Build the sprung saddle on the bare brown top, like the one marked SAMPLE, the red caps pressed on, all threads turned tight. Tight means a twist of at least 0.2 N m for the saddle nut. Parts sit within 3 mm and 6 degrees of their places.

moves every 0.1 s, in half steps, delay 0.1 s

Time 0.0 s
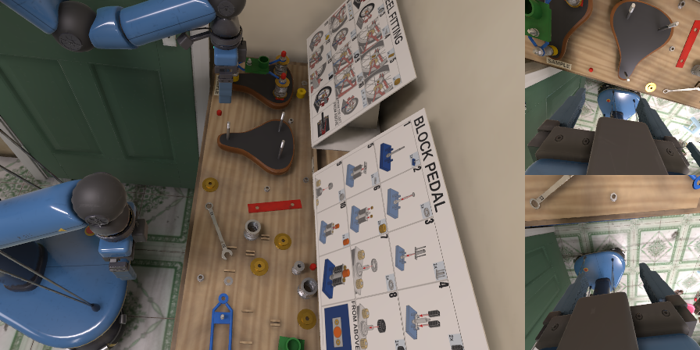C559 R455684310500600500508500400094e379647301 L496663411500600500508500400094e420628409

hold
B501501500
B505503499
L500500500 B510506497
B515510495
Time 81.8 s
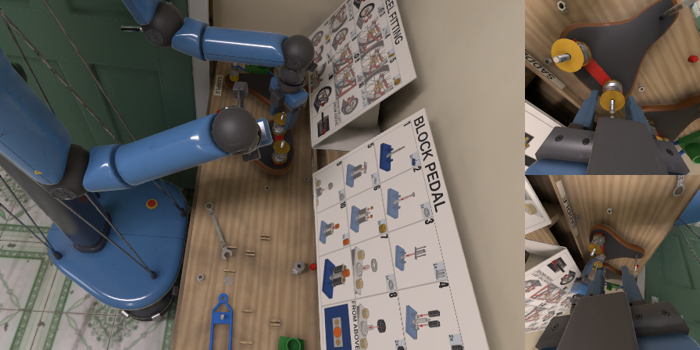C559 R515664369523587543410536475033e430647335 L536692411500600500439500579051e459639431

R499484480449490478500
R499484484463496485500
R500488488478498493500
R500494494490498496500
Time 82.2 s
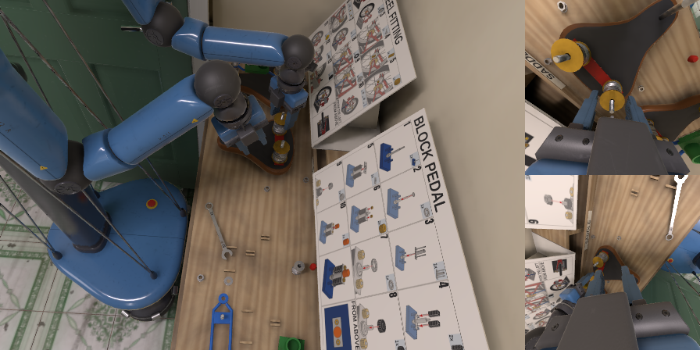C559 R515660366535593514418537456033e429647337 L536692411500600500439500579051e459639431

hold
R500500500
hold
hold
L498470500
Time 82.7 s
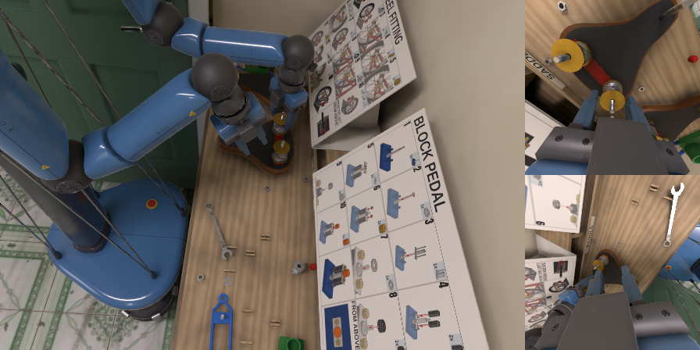C559 R515660365535593512419537455033e429647337 L536692411500600500439500579051e459639431

L492444502
L460446511500502500500
L421466525500504500500
L395488533500504500500
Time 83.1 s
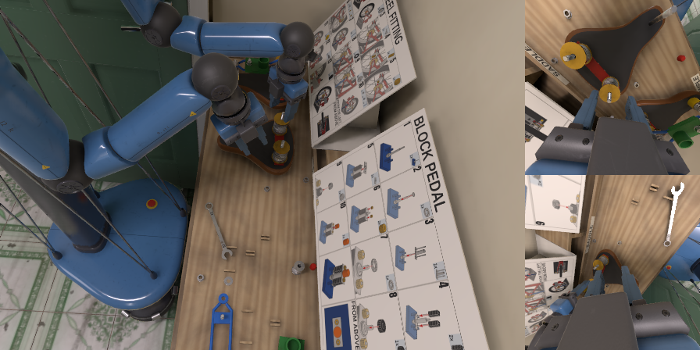C559 R515660365535593512419537455033e429647337 L530683413500600500440500580051e452642433

L381504536500506500500
L377510538500508500500
L377512538500510500500
L379514536500510502500
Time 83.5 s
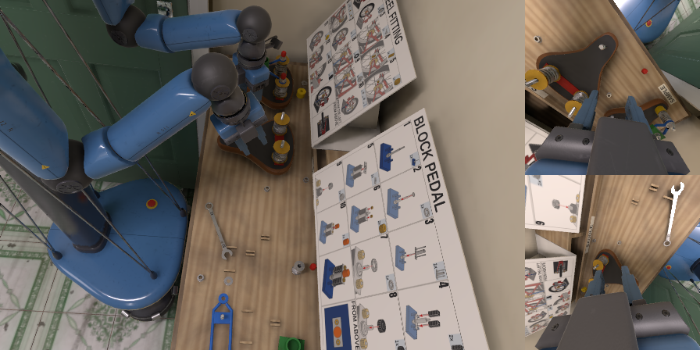C559 R515660365535593512419537455033e429647337 L505683421501600500444501583051e426647439

L379514536500508504500
L379512538500508502500
L381510536500508502500
L387510534500506502500
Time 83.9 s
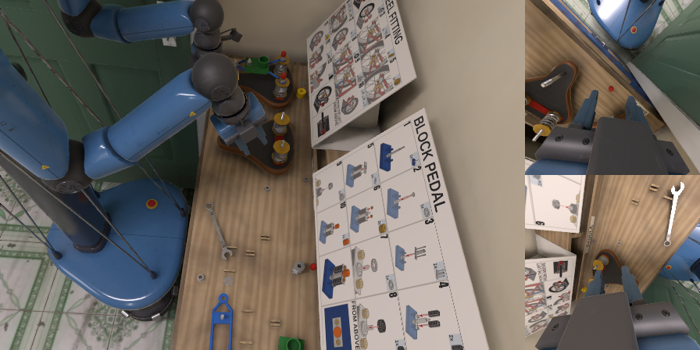C559 R515660365535593512419537455033e429647337 L478686429500600500449500586051e399645445

L399510531500506500500
L417508525
L439506518
L464504511
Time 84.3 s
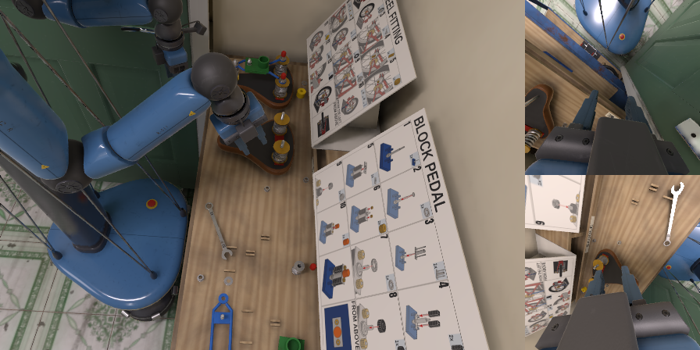C559 R515660365535593512419537455033e429647337 L458688435500600500452501588051e378637446

L484502505
hold
hold
hold
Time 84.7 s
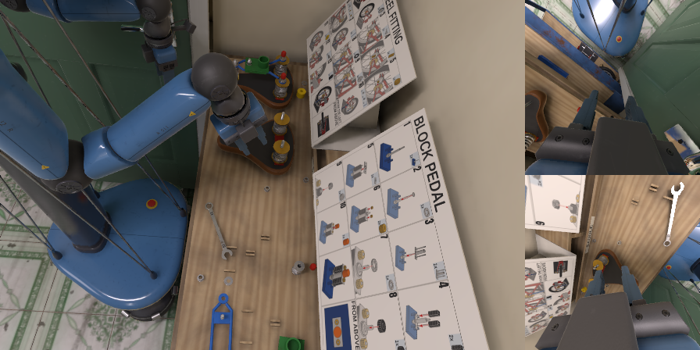C559 R515660365535593512419537455033e429647337 L455688436500600500452500588051e375635446

hold
R503502528502504502508
R506508562506506502500
R509512596512512504500
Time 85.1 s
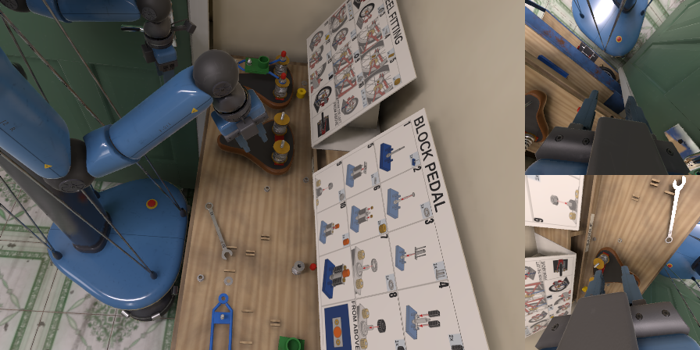C559 R516661371535593513417537457034e431646338 L455688436500600500452500588051e375635446

R512514618516518507500
R512512630520522511500 L500500502
R510512632525526515500
R508514630527530517500
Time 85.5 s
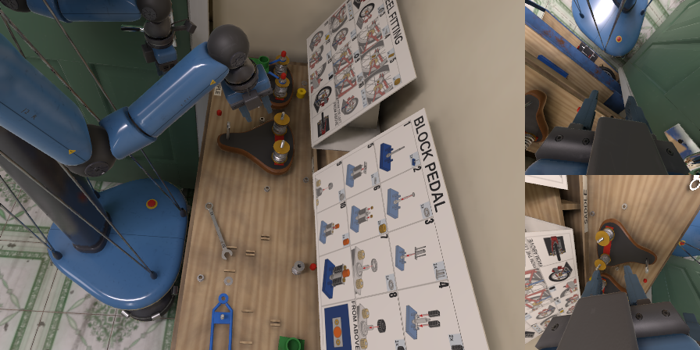C559 R518664399530593521409534477041e440644347 L455688436500600500452500588051e375635446

R510514630529532519500
R510514630527532523500
R510512630525534525500
R510512630521532525500
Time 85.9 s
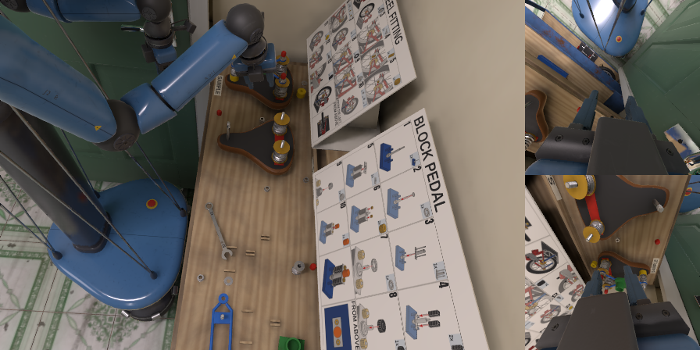C559 R520668427521593532402520506041e449638359 L455688436500600500452500588051e375635446

R510514628519530523500
R508512622515526520500
R508512608511520516500
R509522578506512510500
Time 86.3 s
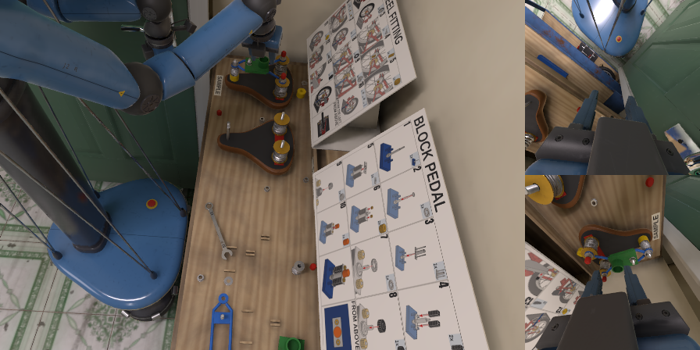C559 R521671453513592538403503526041e458627374 L455688436500600500452500588051e375635446

R507532546504506506500
R505526520
R502512506502502500500
R502504500
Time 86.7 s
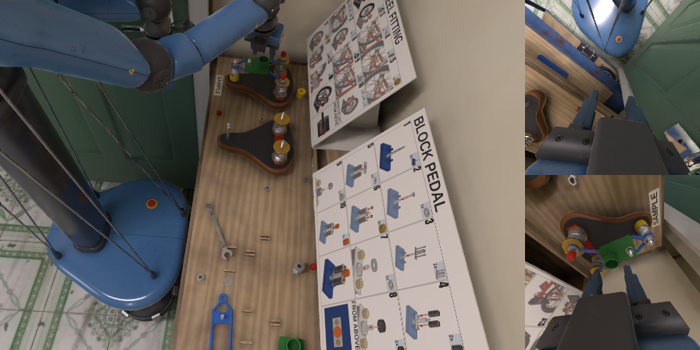C559 R522676460512591539404500529041e461622379 L455688436500600500452500588051e375635446

hold
R500500500
hold
hold
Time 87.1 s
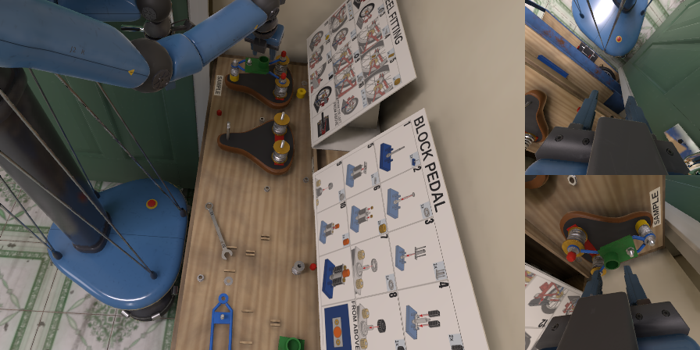C559 R522677460512591539404500529041e461622379 L455688436500600500452500588051e375635446

hold
R502522506
R504544512
R502546512
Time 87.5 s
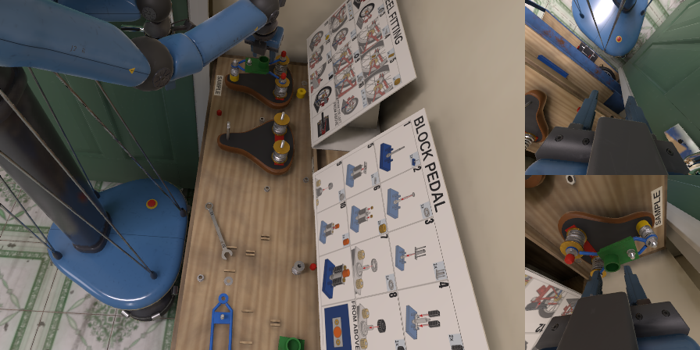C559 R523681461512591539404500529041e462620380 L455688436500600500452500588051e375635446

R502534510
R502518506
hold
hold
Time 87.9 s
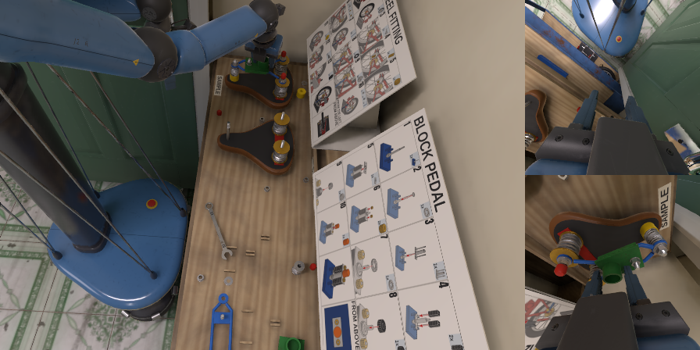C559 R523686462512591539404500529041e463618382 L455688436500600500452500588051e375635446

R500498498500502500481
hold
R500500500500500500500
hold
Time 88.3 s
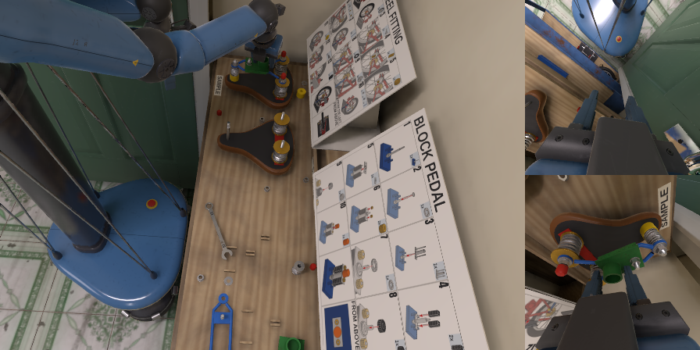C559 R523686462512591539405500530038e463618382 L455688436500600500452500588051e375635446

L500500500
hold
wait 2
R500490500
R500480500
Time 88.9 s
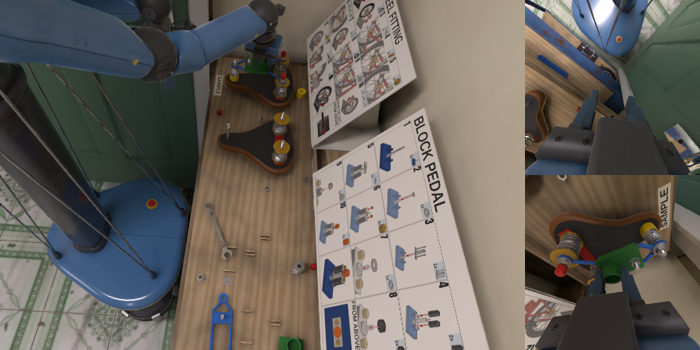C559 R523686462512591539404500530031e463619381 L455688436500600500452500588051e375636446

R496476500500496500500
R490474504502490498500
R482480507502482496500
R474480505502476498500
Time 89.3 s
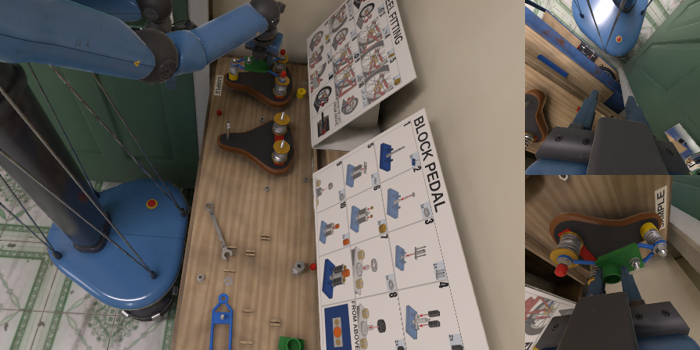C559 R522684463509592539403499524031e462619381 L455688436500600500452500588051e376636446

R468482507502470498500
R464486509502466498500
R458492509500462498500
R456490509500462498500
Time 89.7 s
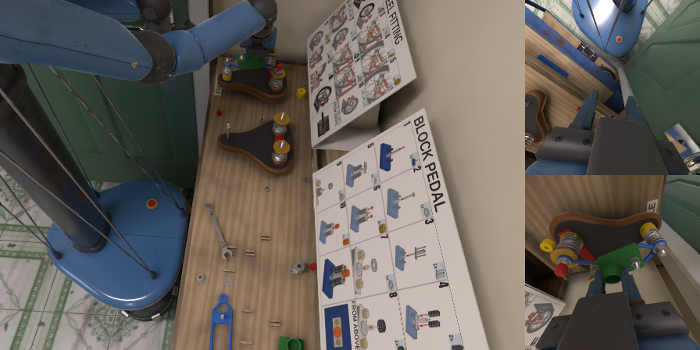C559 R514683464499591541400499500031e461619382 L455688436500600500452500588051e375635446

R456490509502460498500
R454490509502460498500
R456490507500462498500
R460492507500464498500
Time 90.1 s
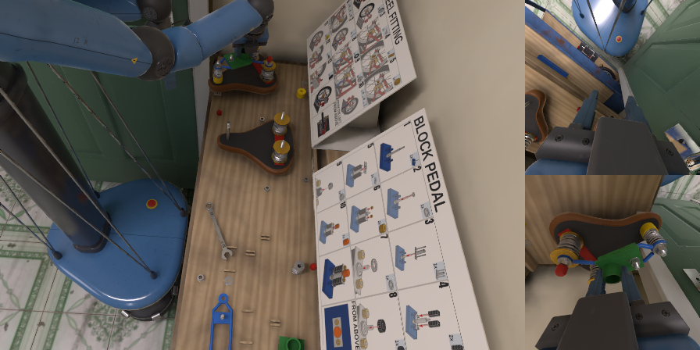C559 R505683467487591538405499469031e461618384 L455688436500600500452500588051e375635446

R466492507502468498500
R472492505502474498500
R482494503502482498500
R488500500502490500500
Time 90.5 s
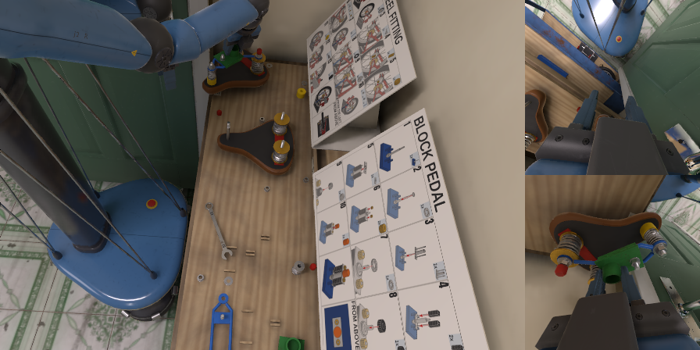C559 R498683468479591534414500448031e460616386 L455688436500600500452500588051e375635446

R494506500502496500500
R498510498
R500502498
R500502500500500498510
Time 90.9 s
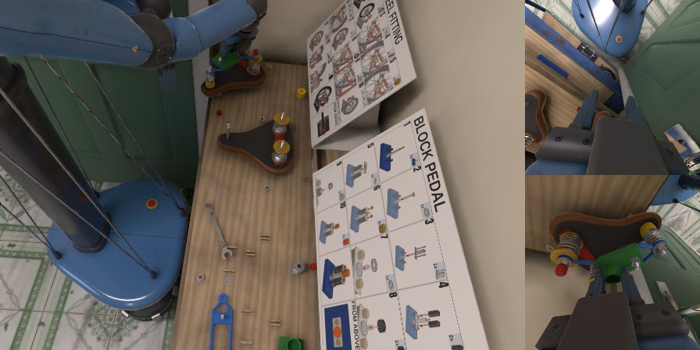C559 R496686468477591534416499446031e461615387 L455688436500600500452500588051e375635446

R500500500
hold
R500500500500500500500
hold
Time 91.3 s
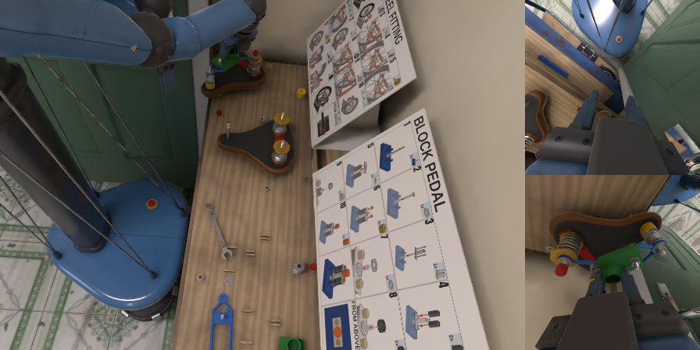C559 R497686469478591534416500446041e461615387 L455688436500600500452500588051e375635446

hold
hold
hold
hold
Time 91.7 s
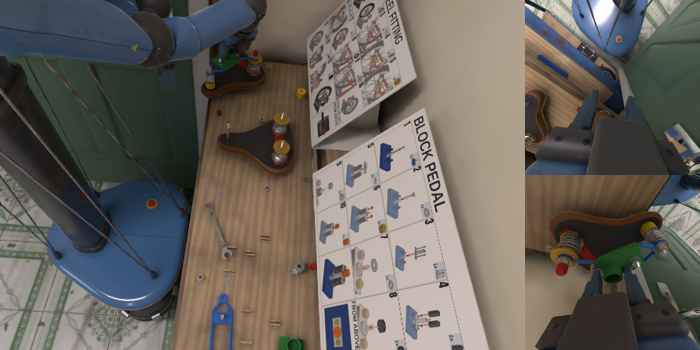C559 R496686468478591534416500445041e461615387 L455688436500600500452500588051e375635446

hold
hold
R506468492
R511440478
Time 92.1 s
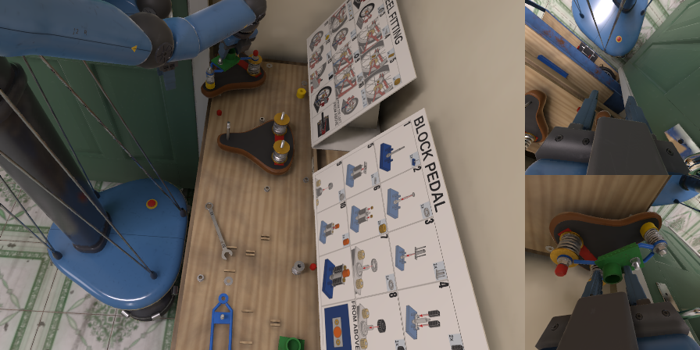C559 R497684468478591534416500445041e460616386 L455688436500600500452500588051e375635446

R520450439502508500500
R529476401502516502493
R532500377502522502500
R534512369502526502500 L506498500502502500486
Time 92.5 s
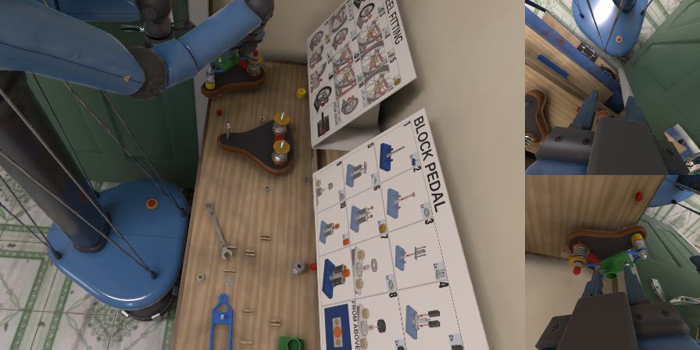C559 R503677449482591538411501455041e457629371 L455688436500600500452500588051e375635446

R534518369504530502500 L530492507502502498500
R534518371504534502500 L560484514502500494500
R534520371504538502500 L595476523502502488500
R536520371504540502500 L621472528503504482500
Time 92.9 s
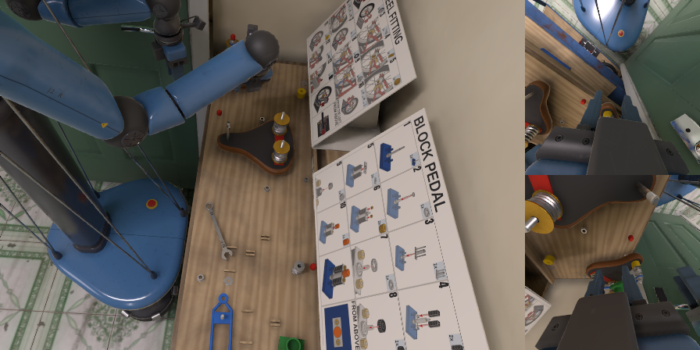C559 R510680421491589545402501478034e449640353 L467685439505600501454502589037e386641442

R538518369504542502500 L633474530507504478500
R538518369504544500500 L635482528509506476500
R536518371504546500500 L635496528509506472500
R536518369504546500500 L635510528511508470500
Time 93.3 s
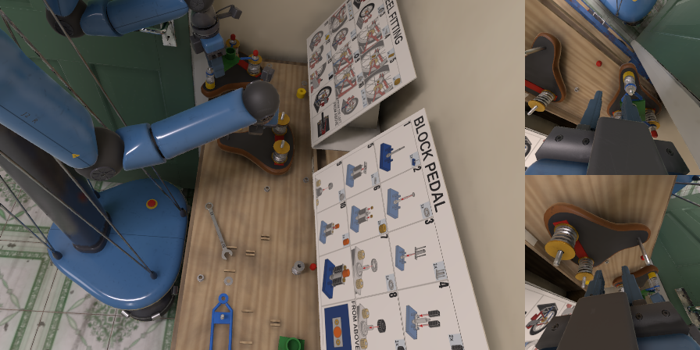C559 R519684393506587549401501511034e440645340 L497682445523597506458505590037e406646440

R538516369504546498500 L633522526513508470500
R538518369504546498500 L631532522515508471500
R538518367504544498500 L631540520515508473500
R538518367504542498500 L629542518515508475500
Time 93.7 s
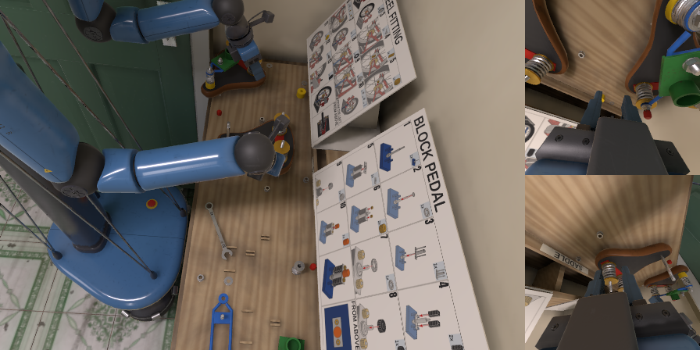C559 R527687364523585547410501544034e434646333 L526688451542590513464503593037e422648441

R538518367504540498500 L621540518511508480500
R538518367504538498500 L607538517509506484500
R538518367502536498500 L578540513508504488500
R536518367502532498500 L548542506
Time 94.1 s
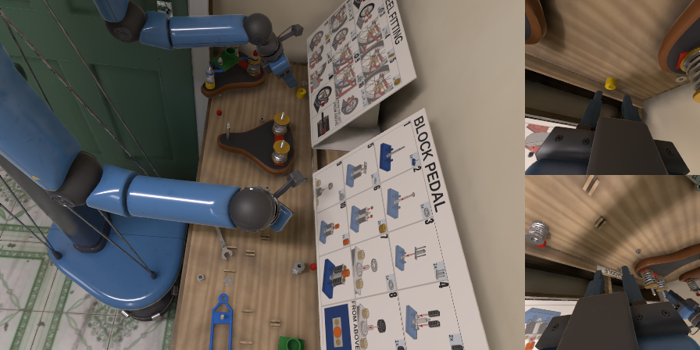C559 R535691335537583541426500567034e435646329 L549697455553583518468500595037e437646441

R532516371502526498500 L522530503
R530516385500520498500 L506516500500500498500
R528526423500512498500 L500506498
R523536461500508498500
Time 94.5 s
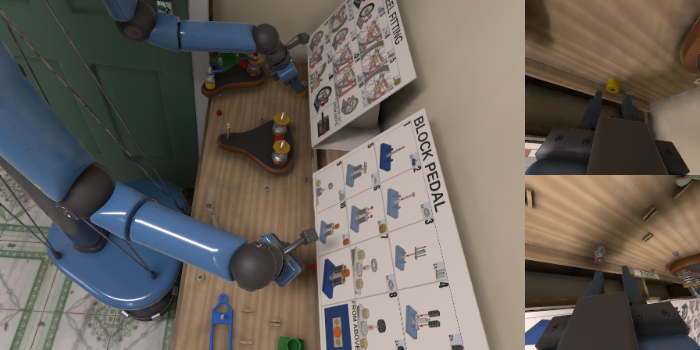C559 R542696312544582537437499577034e442643322 L552701455554582518469500595037e440645441

R514528488
R506514498
R502504502
hold
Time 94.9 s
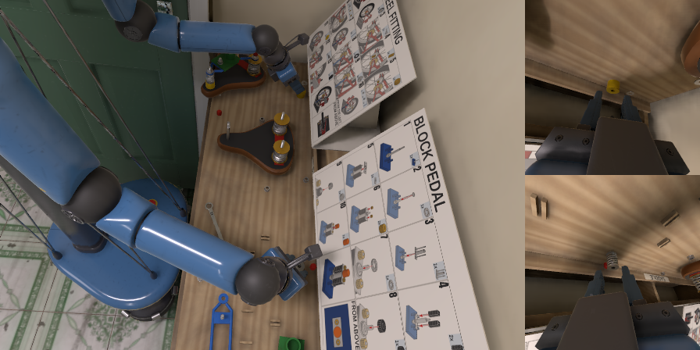C559 R544700310545582536438500579034e444643321 L552701455554582518469500595037e440645441

R500500500
hold
hold
hold
L510522504
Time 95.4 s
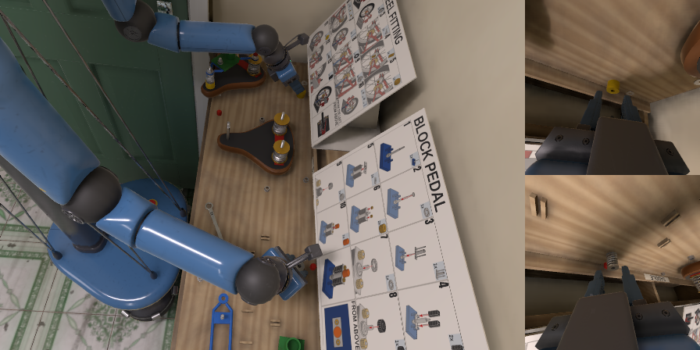C559 R544700310545582536438500579034e444643321 L552701455554582518469500595037e440645441

L518542507
L518542507
L514532506
L506518502
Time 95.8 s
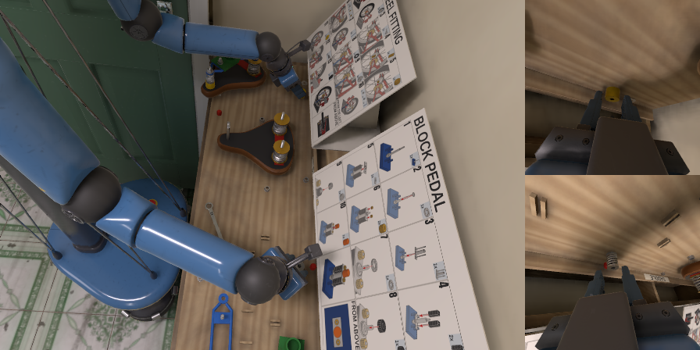C559 R544700310545582536438500579034e444643321 L555709456554582518469500595037e446644442

hold
L498498500
L498498500500500500481
hold
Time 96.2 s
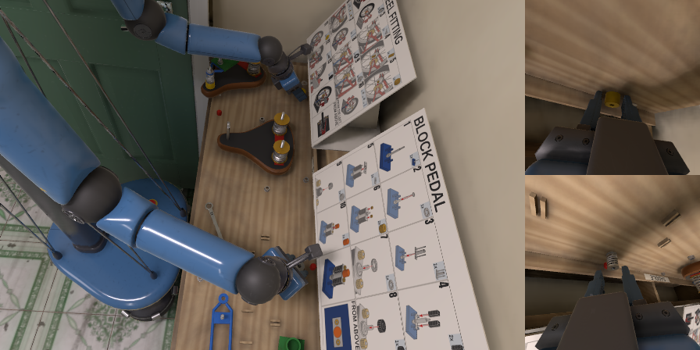C559 R544700310545582536438500579034e444643321 L556711456554582518469500595037e446644442

hold
hold
hold
hold
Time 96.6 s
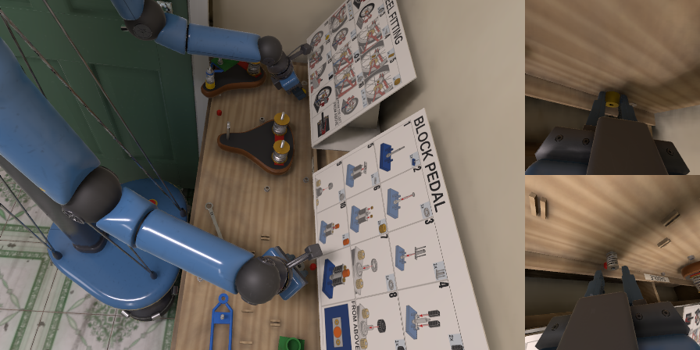C559 R544700310545582536438500579034e444643321 L556711456554582518469500595025e446644442

hold
L500500500500500500492
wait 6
L490474496
L476448487500502500500
L453444460500506502500
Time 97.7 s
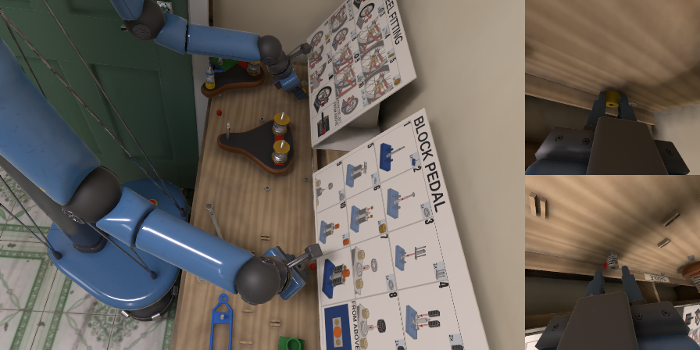C559 R544700310545582536438500579034e444643321 L554707456554582518469500595025e442645441

R498498500 L430450430500508502500
L417456415500510502500
L415462411500512502500
L417464409500512502500
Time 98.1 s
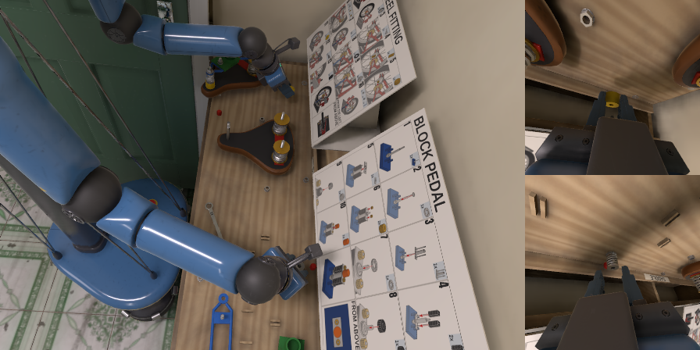C559 R544700310545582536438500579034e444643321 L539696441554583515475499597025e425647440

L417466409500510502500
L417466409500510500500
L417464411500508498500
L421466417498506498500
